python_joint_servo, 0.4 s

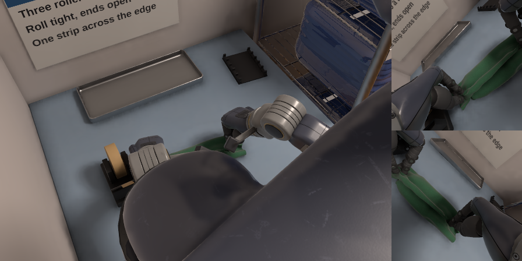R joints -10 0 -19 105 -14 -68 22, 427 -50 870, 3 0 -100, 99 14 3, 0, tips 14 50 123, 24 46 124, 4 51 127, -10 43 56, -22 42 51. L joints 2 -3 -8 106 5 -63 -8, 450 142 867, 6 0 -100, -97 23 -6, 0, tips 15 -36 126, 24 -49 125, 7 -50 126, -10 -40 65, -21 -39 59. Torso joints 660. Base. Camera -54 265 1643, 57 -25 -78, -44 -90 -3
right.servo_j([-0.171, -0.006, -0.338, 1.828, -0.246, -1.191, 0.383])
right.gripper.move(0.000)
right.move_thumb(0.014, 0.050, 0.123)
right.move_index(0.024, 0.046, 0.124)
right.move_middle(0.004, 0.051, 0.127)
right.move_ring(-0.010, 0.043, 0.056)
right.move_little(-0.022, 0.042, 0.051)
left.servo_j([0.038, -0.055, -0.138, 1.851, 0.080, -1.098, -0.146])
left.gripper.move(0.000)
left.move_thumb(0.015, -0.036, 0.126)
left.move_index(0.024, -0.049, 0.125)
left.move_middle(0.007, -0.050, 0.126)
left.move_ring(-0.010, -0.040, 0.065)
left.move_little(-0.021, -0.039, 0.059)
torso.move(0.660)
base.move(0.000, 0.000, 0.000)

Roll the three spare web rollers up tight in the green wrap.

right.servo_j([-0.171, -0.007, -0.338, 1.829, -0.246, -1.192, 0.383])
right.move_thumb(0.017, 0.066, 0.115)
right.move_index(0.021, 0.038, 0.121)
right.move_middle(0.006, 0.040, 0.120)
right.move_ring(-0.010, 0.044, 0.055)
left.servo_j([0.037, -0.052, -0.138, 1.860, 0.079, -1.114, -0.144])
left.move_thumb(0.018, -0.066, 0.115)
left.move_index(0.021, -0.039, 0.121)
left.move_middle(0.005, -0.037, 0.119)
left.move_ring(-0.010, -0.040, 0.061)
left.move_little(-0.020, -0.040, 0.055)
